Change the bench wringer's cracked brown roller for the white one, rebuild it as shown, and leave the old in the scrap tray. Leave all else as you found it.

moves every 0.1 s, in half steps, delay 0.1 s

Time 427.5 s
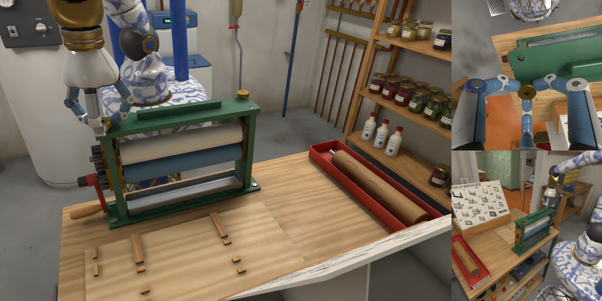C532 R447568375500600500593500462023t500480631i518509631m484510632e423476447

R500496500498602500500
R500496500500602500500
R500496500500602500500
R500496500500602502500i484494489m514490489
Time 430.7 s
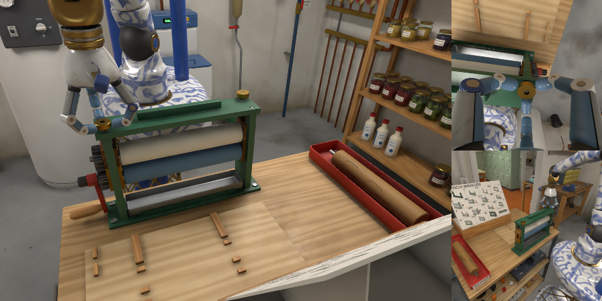C532 R447568375500600500401500488033t500476631i521512632m478512632e434474449

R500500502500396498500t500499501
R500500502502394500500
R500500500502394500500
R500500500500394498500
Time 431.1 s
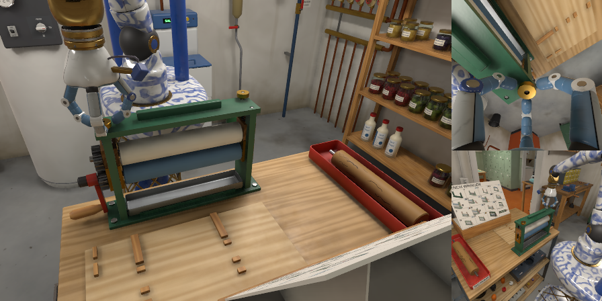C532 R447568375499600500440500420035t500474632i522513632m478513633e431474449

R500500500500394498500e480504497
R500500500502396500500
R499500498502396500500
R500500500500394500500
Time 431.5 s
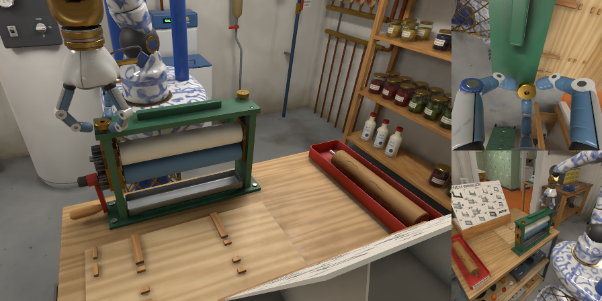C532 R447568375500600500525500403035t500474632i522513632m478513633e427475448

R502500500500394500500e478504497
R500500500502394500500
R498500500502394499500
R500500500502394499500
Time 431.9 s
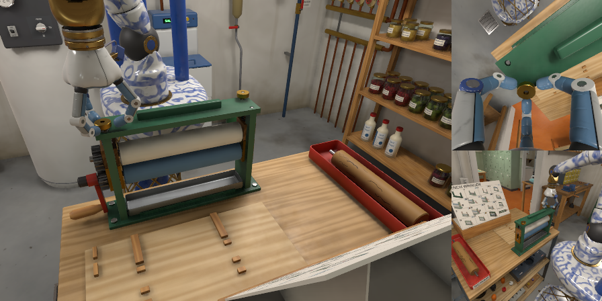C532 R447568375499600500582500442035t500474632i522513632m478513633e424476447

R502500500500396500500e468510494
R500500500500396500500
R500500500502394500500
R500500500502394500500
